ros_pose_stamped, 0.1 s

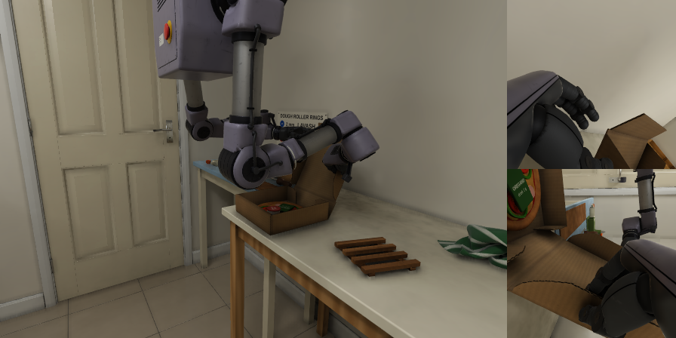R 447 -88 165, 74 30 -60, -27 95 15, 0, tips 15 39 123, 21 51 124, 5 51 125, -11 51 121, -30 57 109. L 511 177 258, -14 -98 -13, -99 15 -5, 45, tips 15 -16 124, 23 -77 125, 5 -77 125, -13 -77 122, -34 -77 110. Base. Camera -250 -736 370, 48 85 -22, 87 -49 2
right_pose: {position: {x: 0.4473, y: -0.0881, z: 0.1646}, orientation: {x: -0.092, y: 0.890, z: 0.126, w: 0.428}}
right_gripper: {position: 0.0000}
right_thumb: {thumb_x: 0.0146, thumb_y: 0.0391, thumb_z: 0.1234}
right_index: {index_x: 0.0208, index_y: 0.0507, index_z: 0.1239}
right_middle: {middle_x: 0.0050, middle_y: 0.0509, middle_z: 0.1246}
right_ring: {ring_x: -0.0112, ring_y: 0.0515, ring_z: 0.1212}
right_little: {little_x: -0.0302, little_y: 0.0574, little_z: 0.1086}
left_pose: {position: {x: 0.5108, y: 0.1774, z: 0.2581}, orientation: {x: 0.477, y: -0.580, z: 0.444, w: 0.489}}
left_gripper: {position: 0.0454}
left_thumb: {thumb_x: 0.0154, thumb_y: -0.0163, thumb_z: 0.1242}
left_index: {index_x: 0.0232, index_y: -0.0768, index_z: 0.1251}
left_middle: {middle_x: 0.0050, middle_y: -0.0766, middle_z: 0.1254}
left_ring: {ring_x: -0.0135, ring_y: -0.0773, ring_z: 0.1217}
left_little: {little_x: -0.0344, little_y: -0.0771, little_z: 0.1095}
base: {forward: 0.0000, left: 0.0000, turn_left: 0.000}

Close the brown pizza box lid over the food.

right_pose: {position: {x: 0.4469, y: -0.0880, z: 0.1650}, orientation: {x: -0.091, y: 0.890, z: 0.128, w: 0.428}}
right_thumb: {thumb_x: 0.0219, thumb_y: 0.0738, thumb_z: 0.1051}
right_index: {index_x: 0.0188, index_y: 0.0263, index_z: 0.1087}
right_middle: {middle_x: 0.0050, middle_y: 0.0373, middle_z: 0.1160}
right_ring: {ring_x: -0.0112, ring_y: 0.0459, ring_z: 0.1186}
right_little: {little_x: -0.0306, little_y: 0.0563, little_z: 0.1083}
left_pose: {position: {x: 0.5085, y: 0.1793, z: 0.2430}, orientation: {x: 0.478, y: -0.548, z: 0.404, w: 0.554}}
left_gripper: {position: 0.0456}
left_thumb: {thumb_x: 0.0153, thumb_y: -0.0158, thumb_z: 0.1242}
left_index: {index_x: 0.0232, index_y: -0.0761, index_z: 0.1253}
left_middle: {middle_x: 0.0050, middle_y: -0.0760, middle_z: 0.1253}
left_ring: {ring_x: -0.0136, ring_y: -0.0776, ring_z: 0.1218}
left_little: {little_x: -0.0341, little_y: -0.0773, little_z: 0.1095}
